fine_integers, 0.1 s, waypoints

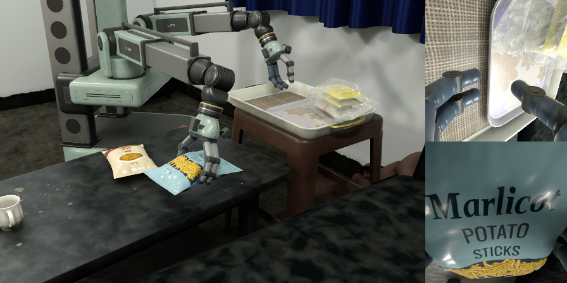R 463 -769 487, -23 -37 -90, 79 -61 5, 89, tips 0 -54 145, 12 52 147, -12 53 146. L 663 -247 581, 46 -45 -77, 54 -54 64, 30, tips 0 24 145, 12 -23 146, -12 -23 146. Camera 739 -1762 1020, -20 89 -40, 98 21 -2
46348,-76886,48738,25571,12467,-5515,8948,0,-5430,14540,1152,5199,14706,-1152,5257,14649,66327,-24651,58139,22846,9535,3493,3011,0,2414,14530,1151,-2307,14640,-1151,-2307,14640

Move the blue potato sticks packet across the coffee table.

42326,-80209,48784,25570,12466,-5520,8464,0,-5183,14478,1152,4988,14752,-1151,5049,14619,66344,-24604,58137,22904,9570,3499,3055,0,2434,14503,1151,-2340,14648,-1151,-2340,14648
